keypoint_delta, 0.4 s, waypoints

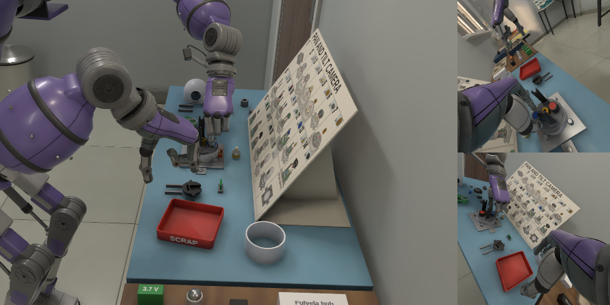R -71 481 663, -1 100 0, 91 1 42, 46, tips 15 5 124, 15 88 125, 7 44 74, -10 40 66. L -6 575 934, 1 100 1, 1 -1 100, 14, tips 15 -26 124, 15 -64 125, 7 -45 63, -10 -43 55. Base. Camera 633, 3 55 83, 100 -6 0

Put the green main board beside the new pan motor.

R500500500t500500500i500500500m500500499r500500500 L500427500499499505499499496t500501500i500496500m500501511r500503510
